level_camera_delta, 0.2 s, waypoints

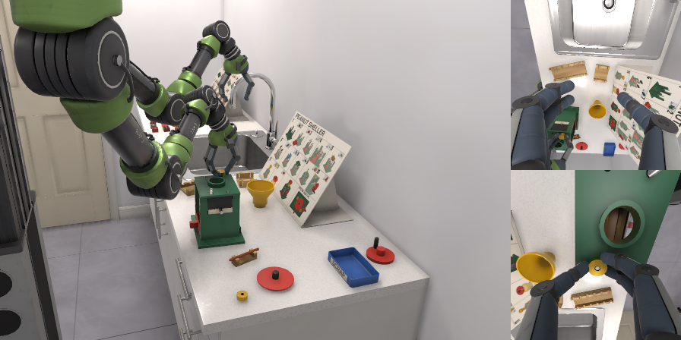R -90 531 1226, -4 100 -1, -90 -4 -43, 16, tips 0 -16 144, 12 15 145, -12 18 147. L -61 377 1562, 0 100 0, 96 0 28, 62, tips 0 40 146, 12 -39 147, -12 -39 147. Base. Camera 709, 1 39 92, 100 -3 0

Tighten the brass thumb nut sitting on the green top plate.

R499499500500552499484t500527485i500481491m500472488 L500500500500500500501t500500500m500500500 B500500500
